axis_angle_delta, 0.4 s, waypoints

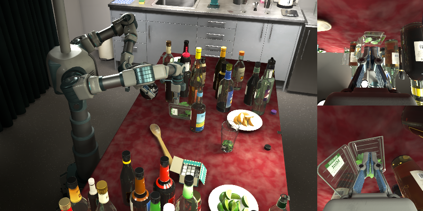R 573 -81 978, 0 0 -100, 55 84 0, 1. L 434 -49 1017, 64 -30 -71, 43 90 1, 1. Camera 215 -1507 1963, 14 81 -57, 98 -17 0

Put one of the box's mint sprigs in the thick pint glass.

right position: -1.8 -3.5 8.3; rotation: 0.51 0.80 -0.32 2.5; gripper: 0.0
left position: 0.0 0.0 0.0; rotation: 0.93 -0.36 0.03 0.1; gripper: 0.6
